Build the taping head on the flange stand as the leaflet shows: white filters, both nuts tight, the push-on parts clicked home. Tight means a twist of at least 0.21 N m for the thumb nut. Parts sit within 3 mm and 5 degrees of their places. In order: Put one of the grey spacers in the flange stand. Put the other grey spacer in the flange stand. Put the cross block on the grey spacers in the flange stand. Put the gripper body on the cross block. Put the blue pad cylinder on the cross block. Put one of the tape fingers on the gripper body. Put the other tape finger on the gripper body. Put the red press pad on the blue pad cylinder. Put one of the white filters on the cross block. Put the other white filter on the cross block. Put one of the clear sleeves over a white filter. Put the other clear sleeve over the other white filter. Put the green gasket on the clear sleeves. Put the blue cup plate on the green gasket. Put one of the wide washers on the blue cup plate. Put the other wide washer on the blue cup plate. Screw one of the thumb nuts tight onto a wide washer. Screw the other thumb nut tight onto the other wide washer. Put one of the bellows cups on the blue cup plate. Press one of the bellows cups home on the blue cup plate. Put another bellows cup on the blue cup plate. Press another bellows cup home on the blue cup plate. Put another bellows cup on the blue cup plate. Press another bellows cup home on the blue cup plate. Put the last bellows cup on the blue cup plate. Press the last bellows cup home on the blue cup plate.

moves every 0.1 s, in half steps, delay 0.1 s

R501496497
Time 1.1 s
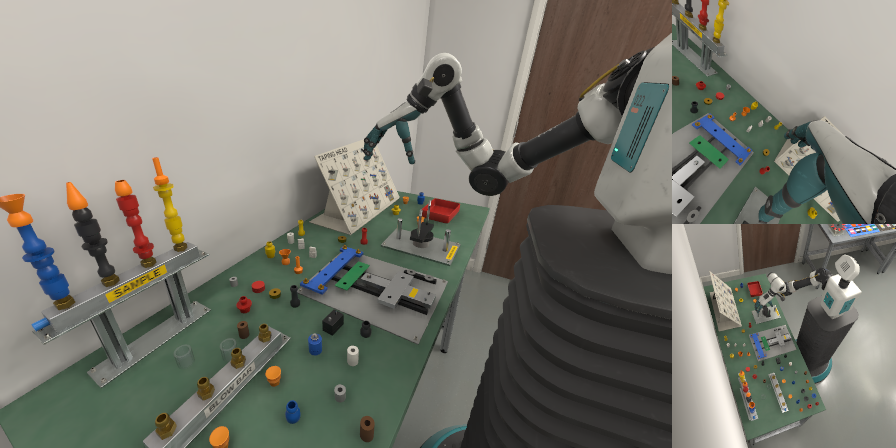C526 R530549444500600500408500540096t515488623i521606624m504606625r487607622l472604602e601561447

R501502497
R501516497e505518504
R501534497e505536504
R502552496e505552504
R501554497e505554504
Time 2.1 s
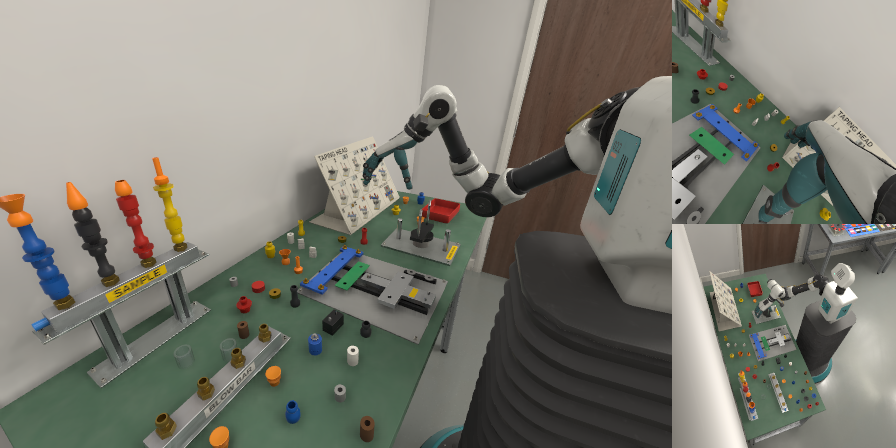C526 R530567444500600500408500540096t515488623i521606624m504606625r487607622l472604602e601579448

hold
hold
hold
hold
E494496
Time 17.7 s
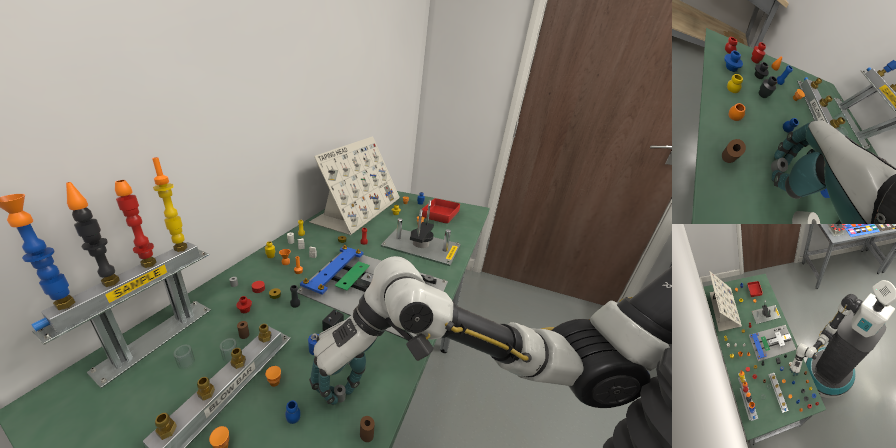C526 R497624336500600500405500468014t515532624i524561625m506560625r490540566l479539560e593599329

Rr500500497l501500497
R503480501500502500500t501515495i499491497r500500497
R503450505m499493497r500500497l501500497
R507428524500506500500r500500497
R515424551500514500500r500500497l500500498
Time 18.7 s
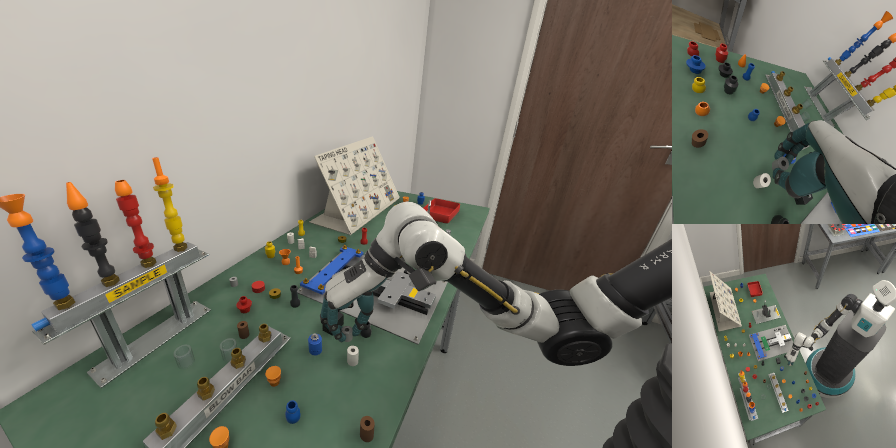C526 R502603356500600500401500487010t515535624i524560625m506560625r491541557l479540552e593595351

R525440587500524500500t501513496r499501499l500501499
R524442586500524500500
R522442582500524500500
R519448574502522499500t500513496r500502499l500501499
R518454564502518499500
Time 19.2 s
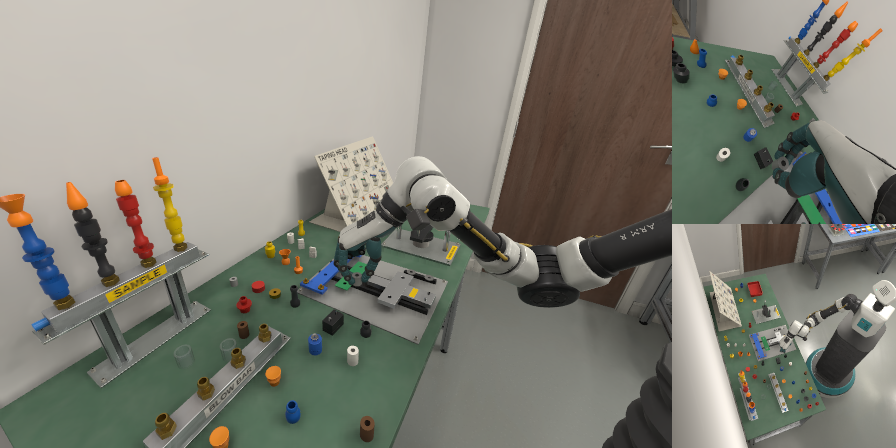C526 R508589378500600501400500508010t515535624i524560625m506560625r490542556l478541551e597585375

R513466543500512500500t500512496i499494498
R507480521500506500500t500511496
Rm500494497
hold
hold
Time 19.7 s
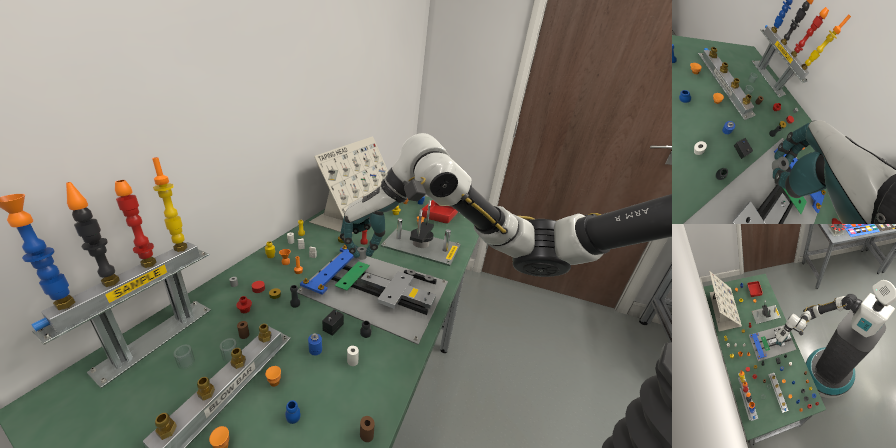C526 R510584386501600501401501516010t515535624i524559625m506560625r490543556l478542551e599580381

Rt500513496m500493497
Rt500514495i499494498m500492497
B500495495
B500487486
Rt500510497i499496499m500493497 B500478477
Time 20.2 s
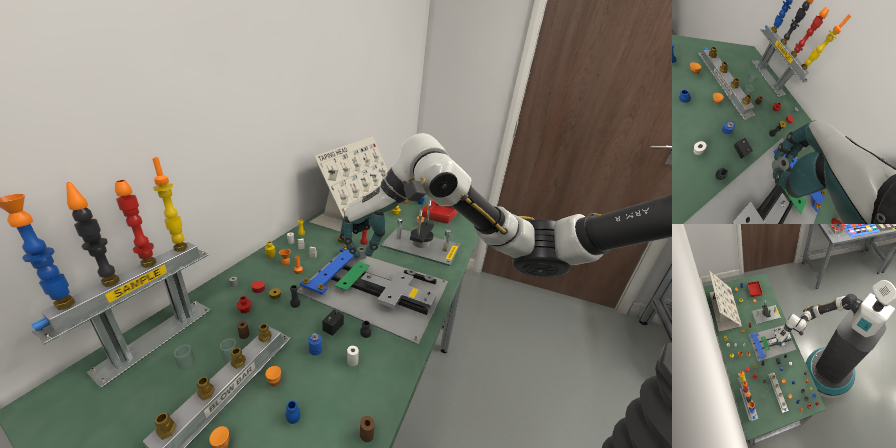C526 R511584388501600501401501517009t515536623i524559625m506560625r490543556l478542551e601580384

R503500505t499507498i499497499m500494498 B499470468
B498463460
B498457454
B498453449
Rm500495498 B498451447
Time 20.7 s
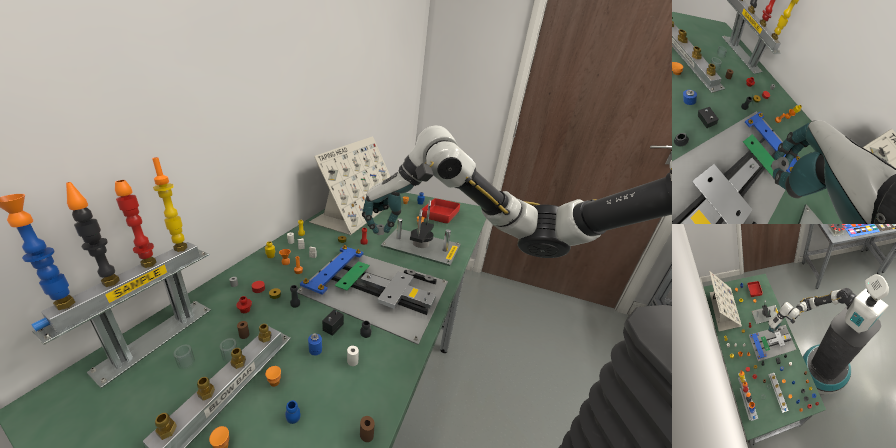C526 R528584422501600501405501530010t515535624i524559625m506560625r490543556l478542551e619580408

Rt500507498i499498500 B498452447
Ri499497499 B498453449
B498457453
B498462459
Rt500507498 B499469466
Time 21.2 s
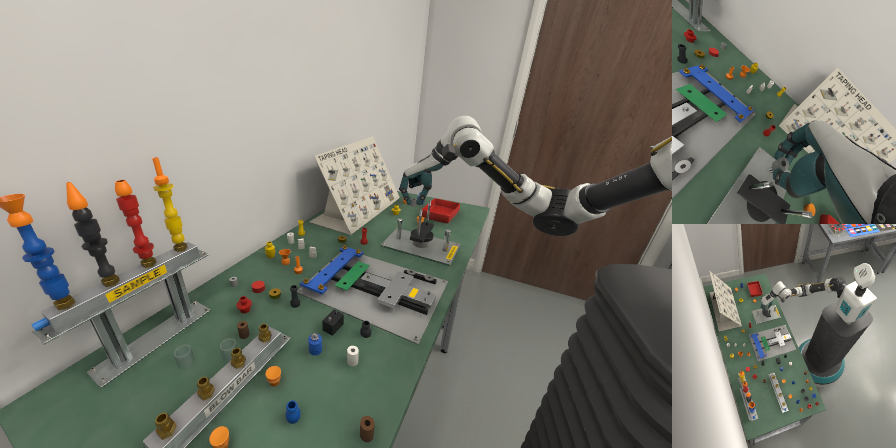C526 R559584463501600500412501547011t515534624i524560625m506560625r490543556l478542551e644581431

B499478476
B500486485
Rt500508498
Ri499496499
Rt500509497
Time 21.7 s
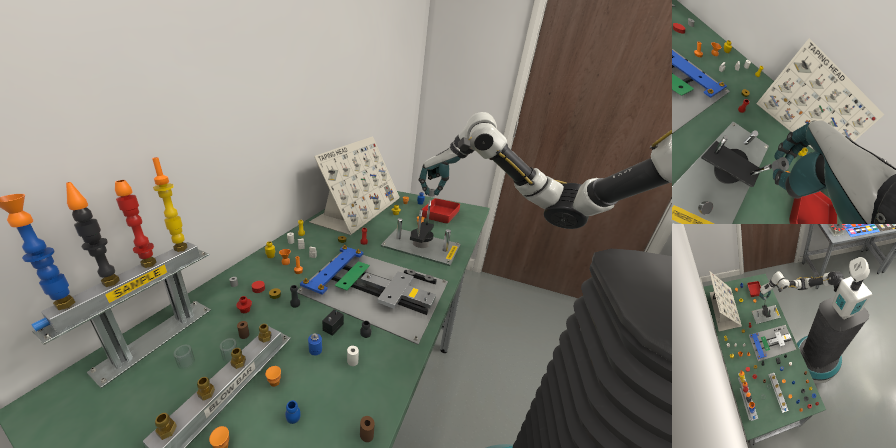C526 R571584476501600500415501552011t515534624i524560625m506560625r490543556l478542551e651581436

hold
hold
hold
Ri499495498m501494497
hold
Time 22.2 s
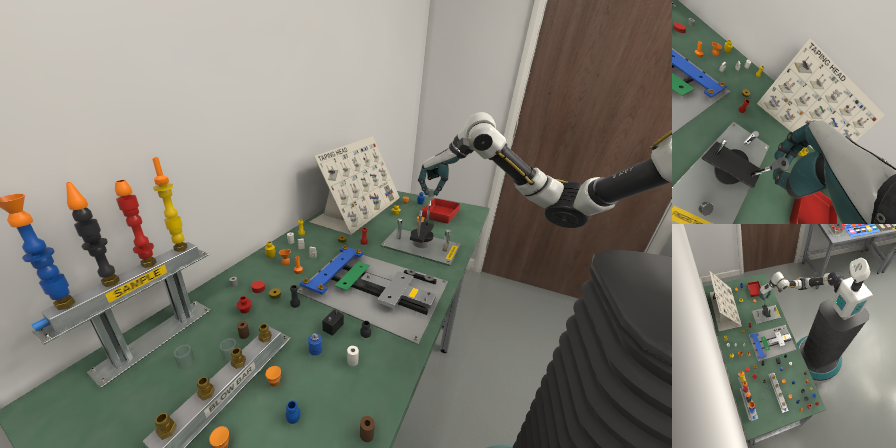C526 R571584476501600500415501552011t515535624i524560625m506560625r490543556l478542551e652581437

Rt500509497
Rt500511497
Rt501512496i498495498m499493497
R500498497t501513496
R499506494i498494499
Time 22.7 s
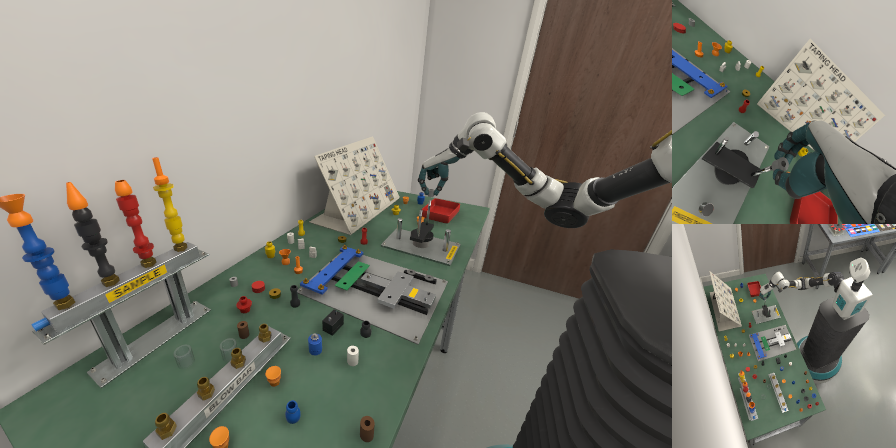C526 R571584475501600500415501552011t515534624i524560625m506560625r490543556l478542551e651581436

R499510492
Rt501513496i499493498
hold
Rt501512496
hold
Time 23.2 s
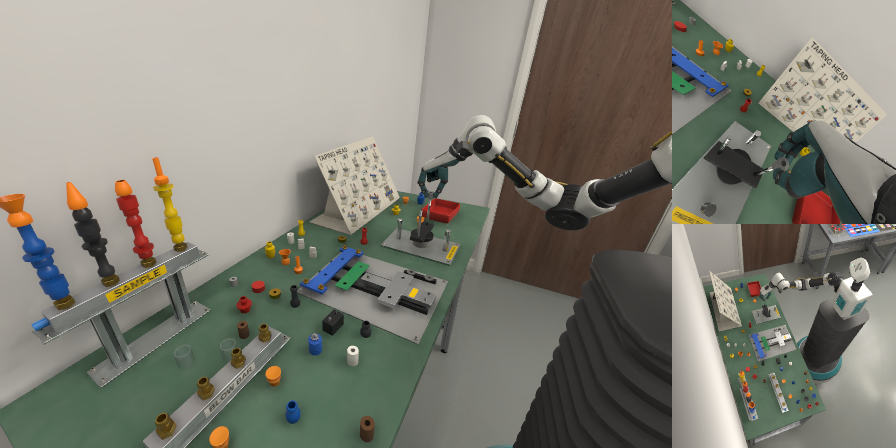C526 R570586475501600500415501552010t515535624i524560625m505560625r490543556l478542551e652582435

hold
R500500497t500511497i499494498
R501506496
R501510496
R501510496
R500508497t501510496i498495498m501494497
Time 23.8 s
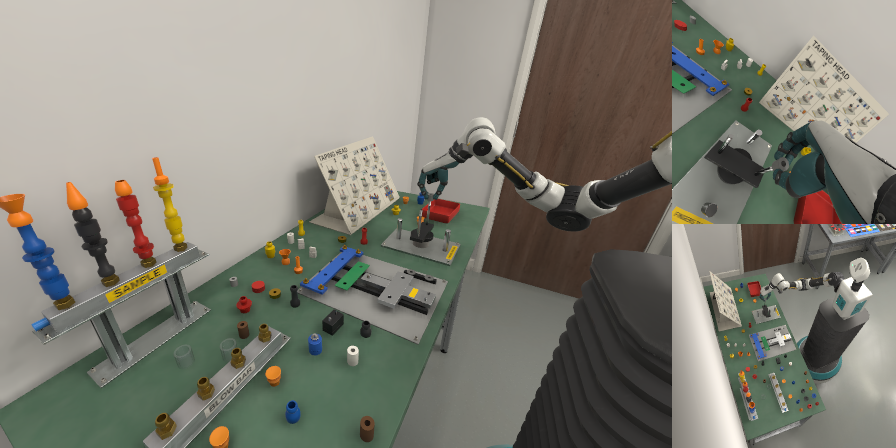C526 R570588475501600500415501552010t514534624i524559625m505560625r490543556l478542551e652583435

Rt501510497
hold
Rt501512496m500493497
Rt501514496i499494498
R500502497
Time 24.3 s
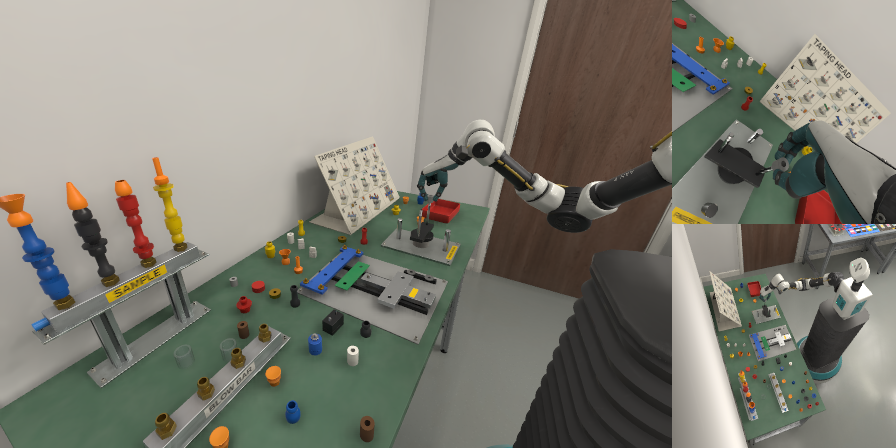C526 R570589475501600500415501552011t515534624i524560625m506560625r490543556l478542551e652583434

R500520497i499493498m499492497
R501542498t501513496
R502556497
R502562497t501511496i498494498m500493497
R500562497t501510497i498495498m501494497
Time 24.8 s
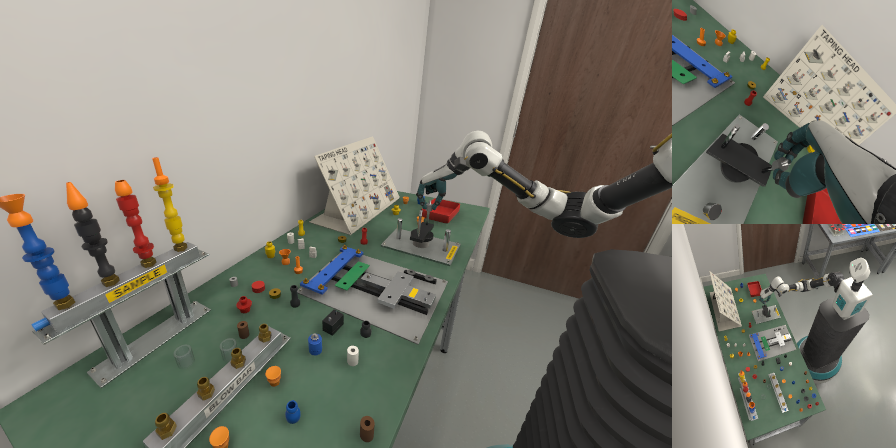C526 R570599475501600500415501552010t515535624i524560625m505560625r490543556l478542551e655587430

R500556497t501509497
R500544497
R501530496t500511496
R501514496
Rt501513496i499493498m500492497
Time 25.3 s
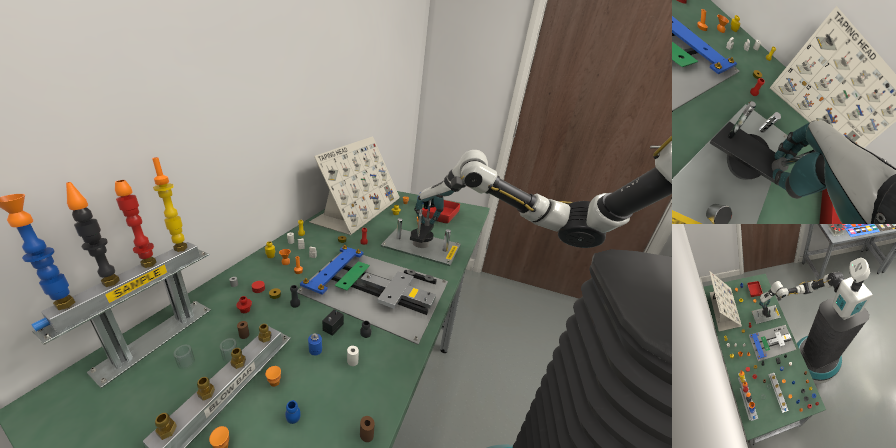C526 R570610475501600501415500552011t514534624i523560625m506560625r490543556l478542551e656590426

Rt501514495
R501500498m499492496
Rt501513496
Rt501506498i499497499m500497498
R500498497t500499500i500501500m501501501
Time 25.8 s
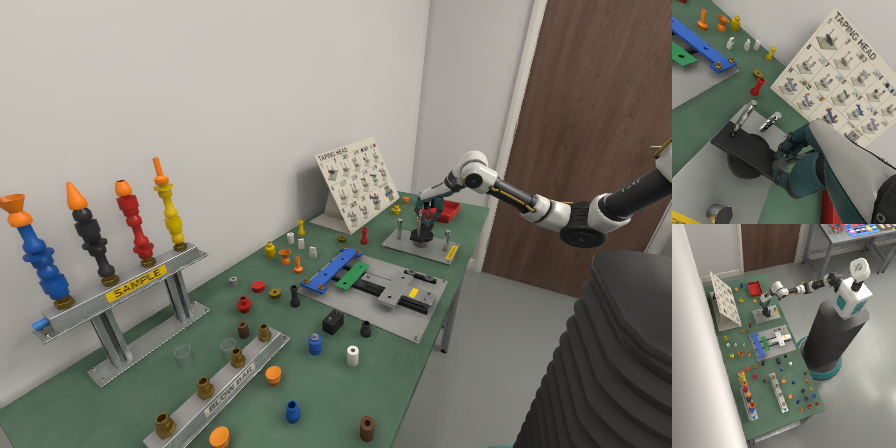C526 R570610475501600501415500552011t515534624i524559625m506560624r490543556l478542551e656590426

R500496497t500497500i500503500m501503501
R500494497t500496500i500505500m501505500
R500472497t500491500i500509500m500509500r500499502l500499501
R500440497i500509500m500509500r500498506l501498505
R501414498i500505500m500505500r500498504l500498504
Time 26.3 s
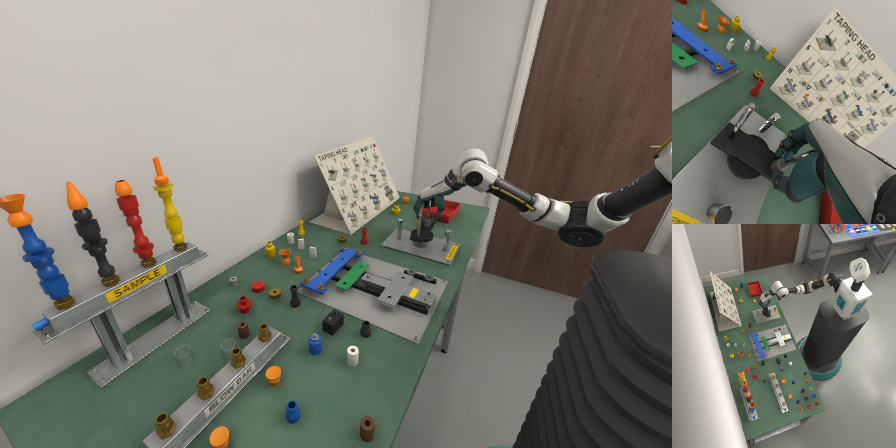C526 R570605475501600501415501552029t514526624i524569625m507569625r490542558l478541552e656589428

R501404498m500501500r500497504l501498504
R501408498r500498504l500499504
R500418497
R500446497l500500503
R500472497r500500502
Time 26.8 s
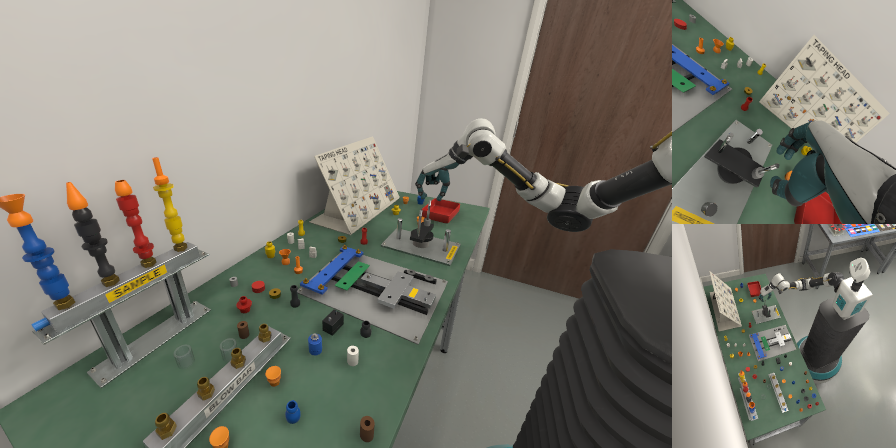C526 R570585475501600501415500552032t514523624i524570625m507570625r490539564l478539558e652582436

R500492497
Rr500501501
Rr500501501
B501500501
B505503503
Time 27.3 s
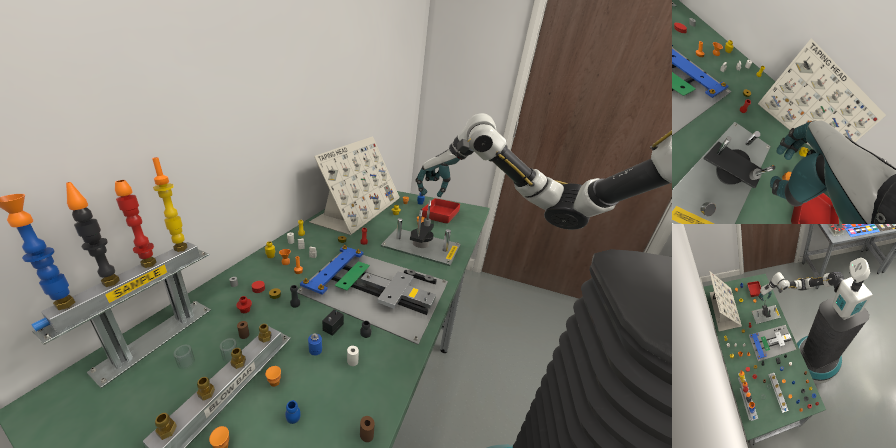C526 R570585475501600500415501552032t514523624i524570625m507570625r490540566l478539559e651581436

B513507508
B521511513
B528515518
B535519522
B541522526
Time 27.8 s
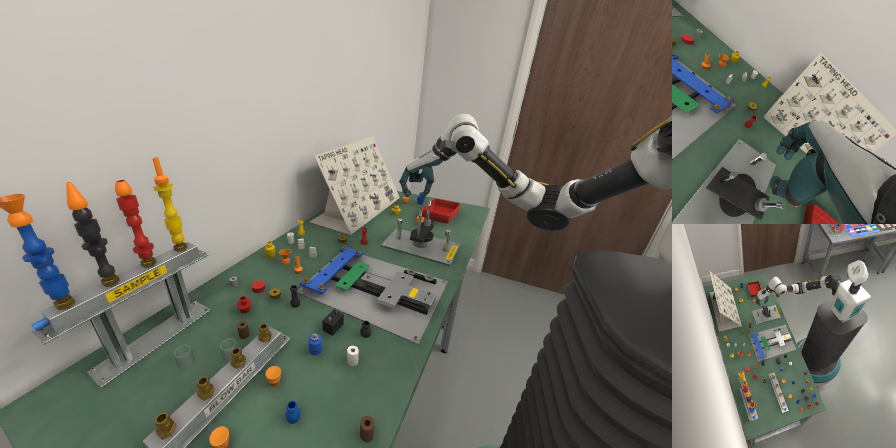C526 R550585470501600500412500548032t514523624i524570625m507570625r490540566l478539559e632582435

B545525529
B546526530
B548527531
B547526531
B546525530
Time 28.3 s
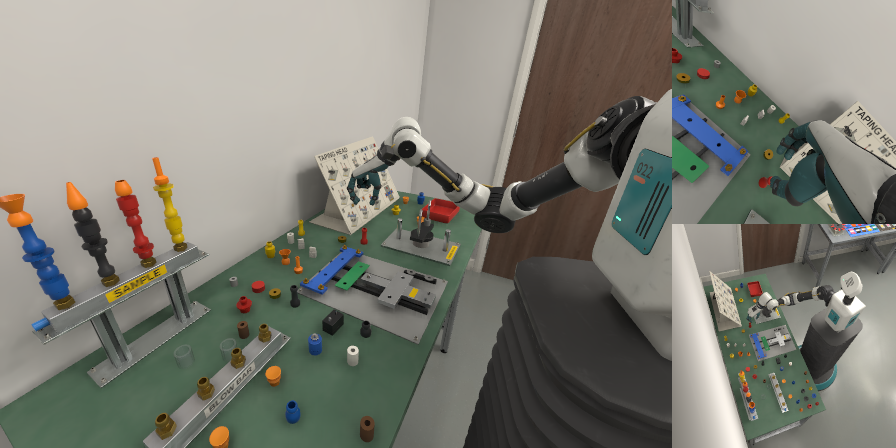C526 R507585455501600501407501538032t514523624i524570625m507570625r490540566l478539559e593581430

B542523527
B538521524
B532518521
B526514517
B518509512
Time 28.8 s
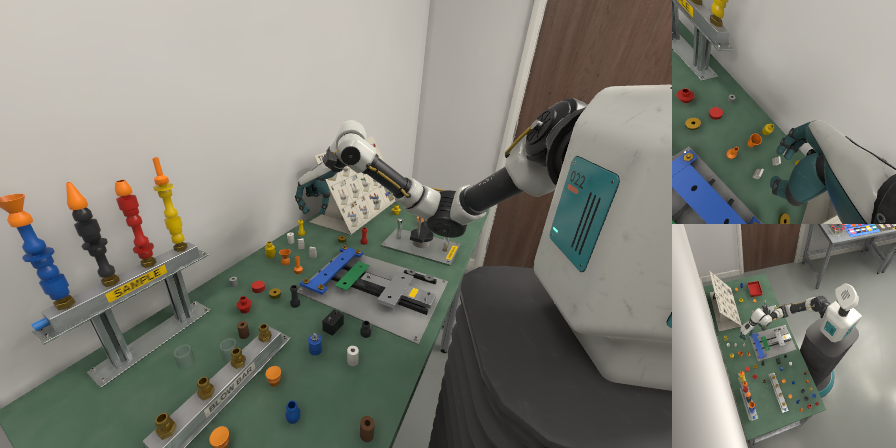C526 R476585441501600501405501530032t514523624i524570625m507570625r490540566l478539559e564581424

B509505506
hold
hold
hold
hold
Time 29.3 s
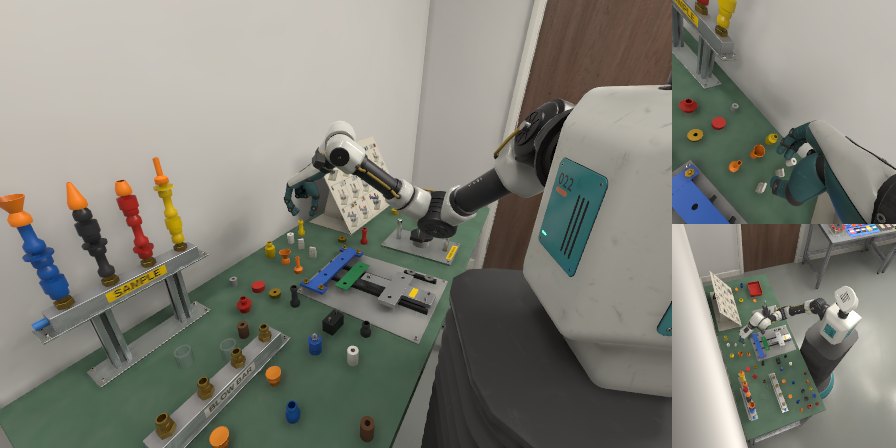C526 R473585440501600501404501529032t514523624i524570625m507570625r490540566l478539559e561581423

hold
hold
hold
hold
R476510485500502500500
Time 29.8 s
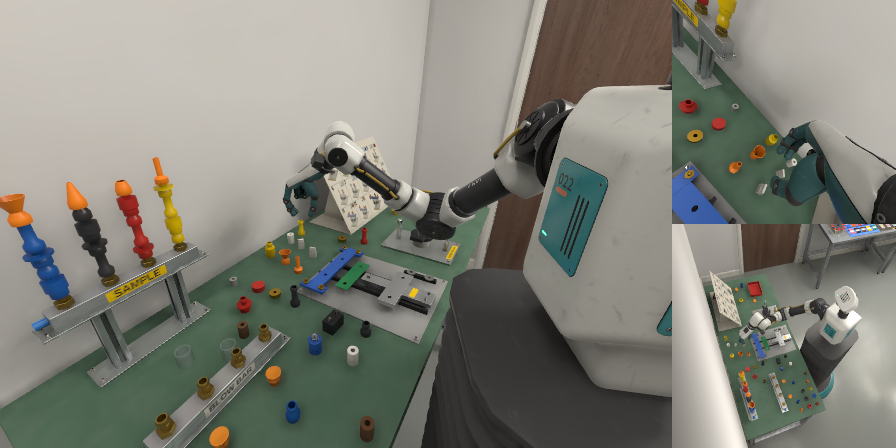C526 R472585439501600501404501529032t514523624i524570625m507570625r490540566l478539559e560581422

R448524472
R421536457500504500500
R412538454
R409542451501504502500
R411542453501506502500
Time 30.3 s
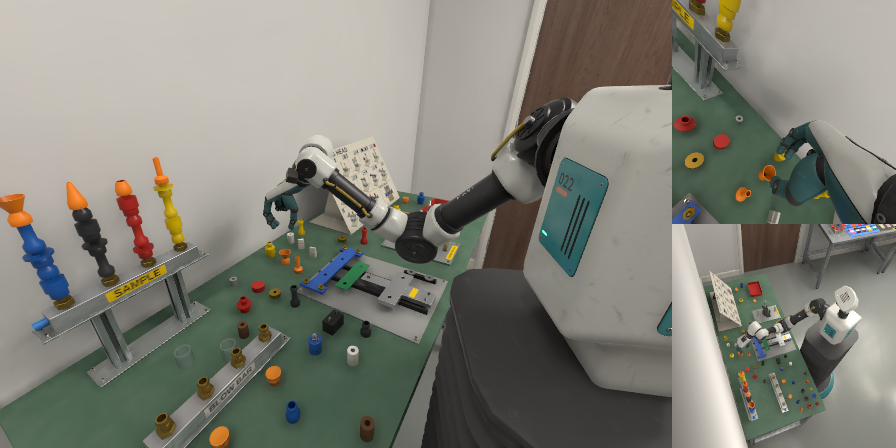C526 R454594431501600500405501531032t514523624i524570625m507570625r490540566l478539559e540587401

R412542454
R412540454503506500500
R415538455
R419536457501504502500
R430532465501504502500
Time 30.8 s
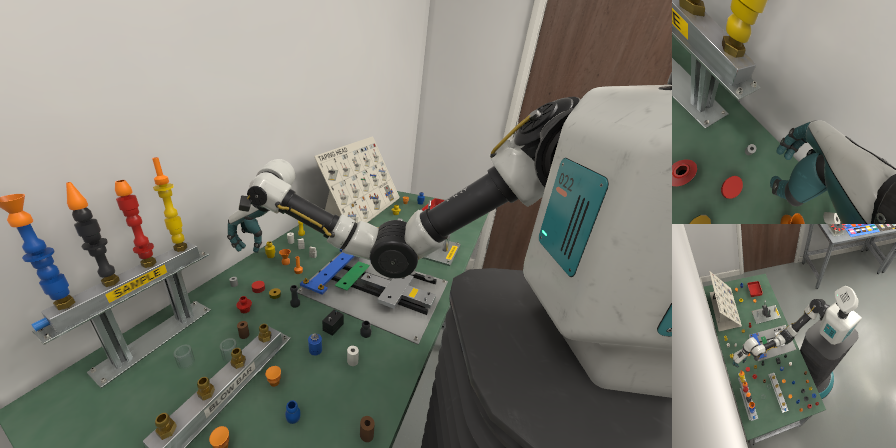C526 R432604420501600500406501535032t514523624i524570625m507570625r490540566l478539559e525581384

R444526470501504502500
R468514482
R488502491
hold
hold
